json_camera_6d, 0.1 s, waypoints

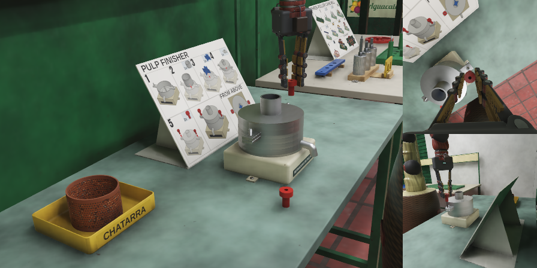R 237 -146 1161, 6 93 37, 93 -19 32, 27. Base. Camera 510, -5 -93 -37
{"arm": {"position": [0.237, -0.146, 1.161], "rotation": [-0.369, -0.324, 0.871, 0.927, -0.191, 0.322], "gripper": 0.027}, "base": [0.000, 0.000, 0.000]}

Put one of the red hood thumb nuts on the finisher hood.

{"arm": {"position": [0.231, -0.132, 1.169], "rotation": [-0.377, -0.331, 0.865, 0.925, -0.185, 0.332], "gripper": 0.019}, "base": [0.000, 0.001, 0.000]}
